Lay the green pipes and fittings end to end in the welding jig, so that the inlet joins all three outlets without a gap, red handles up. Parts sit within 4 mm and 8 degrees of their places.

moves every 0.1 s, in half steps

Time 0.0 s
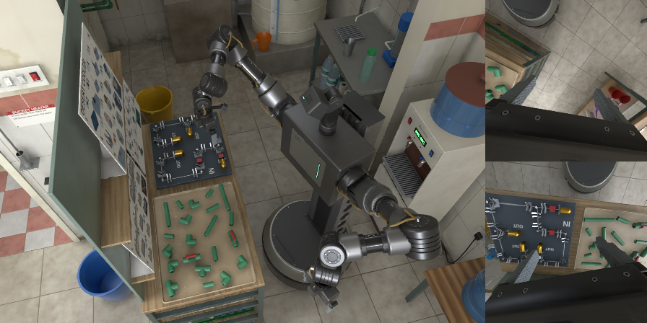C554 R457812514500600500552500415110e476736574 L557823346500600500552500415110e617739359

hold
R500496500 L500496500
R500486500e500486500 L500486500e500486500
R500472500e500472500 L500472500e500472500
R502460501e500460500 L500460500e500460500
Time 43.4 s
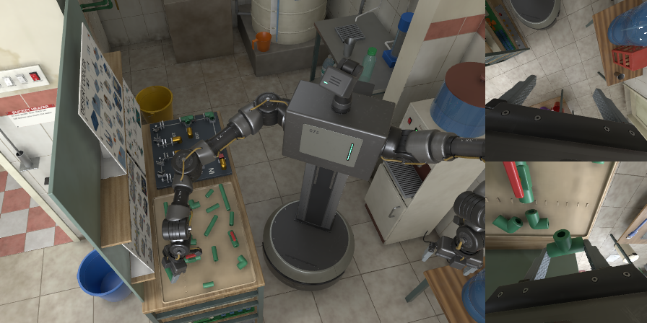C554 R422859380467592480553500415063e445778449 L651787356500600500592500462110e692703402

R519492579501464498500e436482597
R518500583501462498500
R520504584501462498500
R521502583501462498500
R522502581501462498500
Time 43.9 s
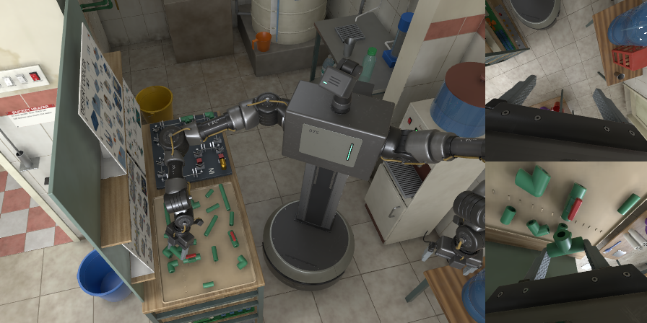C554 R427858401476592470578501438063e431775475 L651787356500600500592500462110e692703402

R521502583501462498500
R519504581501462498500
R519504581501462498500
R519502581500462497500
R519502581501462498500e494484592
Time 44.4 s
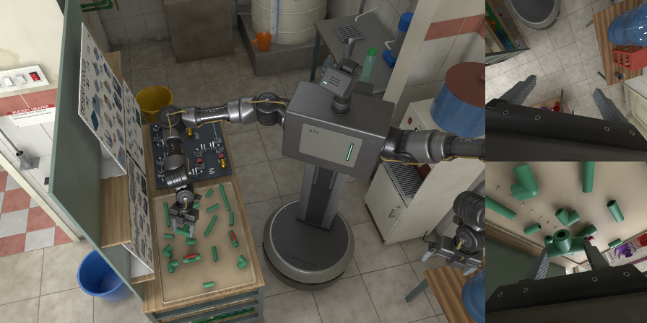C554 R432858422488592464595500469063e426774501 L651787356500600500592500462110e692703402

R519502581501462498500e499482589
R519500579501462498500e503484587
R518502580501462498500e508486583
R518500580500462500500
R518500580500462500500
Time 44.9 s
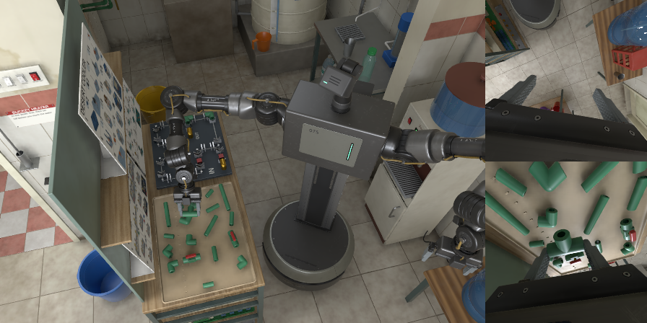C554 R437859444501593462600501504063e428770524 L651787356500600500592500462110e692703402

R517500578500464500500
R517500578501464498500
R518500580501462498500
R518500580500462500500
R517500578500464500500
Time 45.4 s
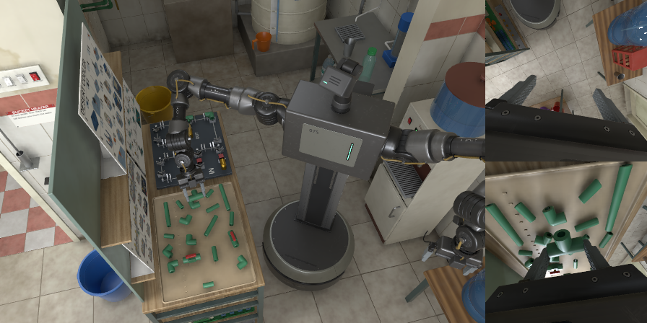C554 R442859465513593465593501537063e433764542 L651787356500600500592500462110e692703402

R518500580500462500500e525486553
R518500580500462500500e528490553
R519500579501462498500
R519500579501462498500
R518500580500462500500
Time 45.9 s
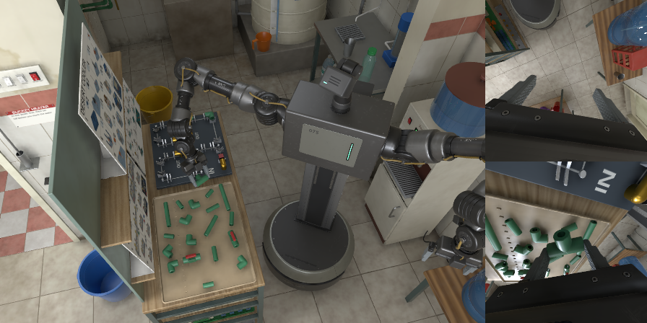C554 R447859486525593472574500567063e441760555 L651787356500600500592500462110e692703402

R517500578500464500500
R517500578500464500500
R518500580500462500500
R518500580500462500500e523482527
R517500578501464498500e519484521
